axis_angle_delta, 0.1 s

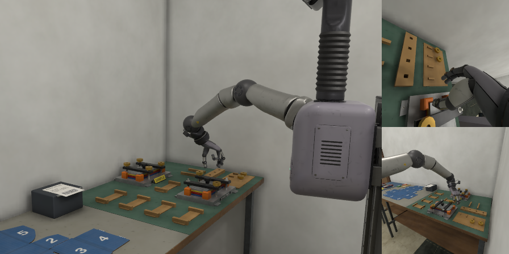R 453 -505 940, 0 -1 -100, -81 -59 0, 45, tips 8 9 104, 19 67 105, 5 67 105, -8 34 55. Base. Camera 106 853 1307, 31 -94 -15, -95 -31 2

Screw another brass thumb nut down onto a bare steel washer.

position: -4.6 -6.0 -1.2; rotation: 0.01 0.01 1.00 6.0; gripper: 4.3; thumb: 0.5 0.3 0.1; index: 0.0 0.0 0.0; middle: 0.0 0.1 0.0; ring: 0.0 0.0 0.1
base: 0.0 0.0 0.0
